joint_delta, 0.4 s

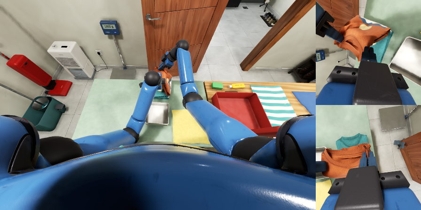R joints -8 44 70 31 -98 -73, 687 -18 1012, 13 54 -83, 99 -4 13, 7. L joints -29 17 116 -6 -99 -64, 550 -15 1011, 54 -17 -82, -84 -5 -54, 3. Torso joints 679. Base. Head 0 63. Camera 94 0 1584, 45 0 -89, 0 -100 0

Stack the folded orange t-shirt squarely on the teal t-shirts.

R462500472458541509498 L555474503555510470498 B500500500 E500500
